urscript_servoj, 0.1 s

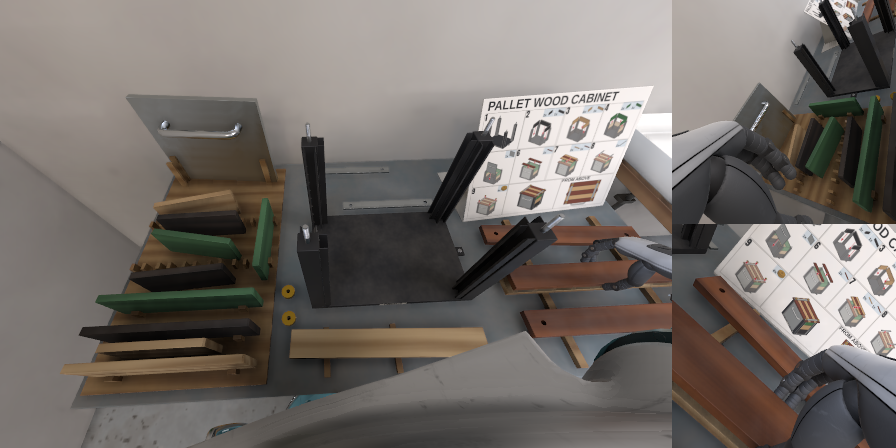R joints 131 140 -122 97 83 -49 -30, 222 -639 43, 0 0 -100, 98 -22 0, 47, tips 16 15 124, 24 77 125, 7 77 125. L joints 56 100 -28 103 125 -77 -41, 402 437 341, 1 0 -100, -64 77 0, 37, tips 15 -21 124, 24 -73 126, 6 -73 125. Torso joints 239. Base. Head -16 56. Camera 165 -19 554, 54 -15 -82, -27 -96 0
servoj([2.2920, 2.4478, -2.1267, 1.6942, 1.4499, -0.8614, -0.5222]) # right
rq_move(130) # right
set_thumb([0.016, 0.015, 0.124]) # right
set_index([0.024, 0.077, 0.125]) # right
set_middle([0.007, 0.077, 0.125]) # right
servoj([0.9801, 1.7378, -0.4811, 1.7997, 2.1793, -1.3500, -0.7070]) # left
rq_move(156) # left
set_thumb([0.015, -0.021, 0.124]) # left
set_index([0.024, -0.073, 0.126]) # left
set_middle([0.006, -0.073, 0.125]) # left
set_torso([0.239])
set_base([0.000, 0.000, 0.0000])
set_head([-0.2760, 0.9690])

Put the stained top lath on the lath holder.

servoj([2.2629, 2.4145, -2.1518, 1.6658, 1.4952, -0.8281, -0.5382]) # right
rq_move(169) # right
set_thumb([0.017, 0.031, 0.122]) # right
set_index([0.023, 0.069, 0.124]) # right
set_middle([0.006, 0.069, 0.123]) # right
servoj([0.9809, 1.7391, -0.4816, 1.7993, 2.1808, -1.3502, -0.7081]) # left
rq_move(155) # left
set_thumb([0.016, -0.021, 0.124]) # left
set_index([0.024, -0.073, 0.125]) # left
set_head([-0.2740, 0.9689])
